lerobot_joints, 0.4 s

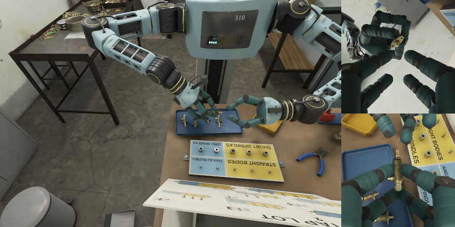R joints 97 64 -104 126 -72 39 -121, 420 -64 102, 16 71 -68, 98 -17 5, 5, tips 19 -11 130, 19 10 130, -19 5 130, -19 -5 129. L joints 57 55 -74 108 -22 36 38, 442 2 137, 3 -100 -7, 76 7 -64, 14, tips 19 15 131, 19 -15 131, -19 -15 131, -19 15 131. Torso joints 633. Base. Camera 845 -124 567, -67 -11 -74, -10 99 -6
{"right_j1.pos": 97.5, "right_j2.pos": 64.4, "right_j3.pos": -103.5, "right_j4.pos": 125.9, "right_j5.pos": -72.2, "right_j6.pos": 38.5, "right_j7.pos": -120.9, "right_grip.pos": 4, "right_thumb_x.pos": 18.8, "right_thumb_y.pos": -10.8, "right_thumb_z.pos": 129.9, "right_index_x.pos": 18.6, "right_index_y.pos": 9.9, "right_index_z.pos": 130.3, "right_middle_x.pos": -18.6, "right_middle_y.pos": 4.6, "right_middle_z.pos": 129.6, "right_ring_x.pos": -18.6, "right_ring_y.pos": -5.0, "right_ring_z.pos": 129.3, "left_j1.pos": 57.2, "left_j2.pos": 54.6, "left_j3.pos": -74.0, "left_j4.pos": 108.4, "left_j5.pos": -21.6, "left_j6.pos": 36.1, "left_j7.pos": 37.6, "left_grip.pos": 13, "left_thumb_x.pos": 18.6, "left_thumb_y.pos": 15.2, "left_thumb_z.pos": 131.4, "left_index_x.pos": 18.6, "left_index_y.pos": -15.3, "left_index_z.pos": 131.2, "left_middle_x.pos": -18.6, "left_middle_y.pos": -14.7, "left_middle_z.pos": 131.3, "left_ring_x.pos": -18.6, "left_ring_y.pos": 15.1, "left_ring_z.pos": 131.0, "t1.pos": 632.9, "forward.pos": 0.0, "left.pos": 0.0, "turn_left.pos": 0.0}

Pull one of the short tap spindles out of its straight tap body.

{"right_j1.pos": 97.4, "right_j2.pos": 64.4, "right_j3.pos": -103.5, "right_j4.pos": 125.8, "right_j5.pos": -72.2, "right_j6.pos": 38.5, "right_j7.pos": -121.0, "right_grip.pos": 0, "right_thumb_x.pos": 18.8, "right_thumb_y.pos": 10.2, "right_thumb_z.pos": 119.9, "right_index_x.pos": 19.6, "right_index_y.pos": -24.8, "right_index_z.pos": 104.6, "right_middle_x.pos": -18.6, "right_middle_y.pos": -25.7, "right_middle_z.pos": 106.8, "right_ring_x.pos": -18.6, "right_ring_y.pos": 25.5, "right_ring_z.pos": 106.4, "left_j1.pos": 53.9, "left_j2.pos": 51.9, "left_j3.pos": -73.0, "left_j4.pos": 108.3, "left_j5.pos": -20.3, "left_j6.pos": 33.8, "left_j7.pos": 34.5, "left_grip.pos": 13, "left_thumb_x.pos": 18.6, "left_thumb_y.pos": 16.0, "left_thumb_z.pos": 131.4, "left_index_x.pos": 18.6, "left_index_y.pos": -15.4, "left_index_z.pos": 131.2, "left_middle_x.pos": -18.6, "left_middle_y.pos": -14.8, "left_middle_z.pos": 131.2, "left_ring_x.pos": -18.6, "left_ring_y.pos": 15.3, "left_ring_z.pos": 130.7, "t1.pos": 633.0, "forward.pos": -0.1, "left.pos": 0.1, "turn_left.pos": 0.0}
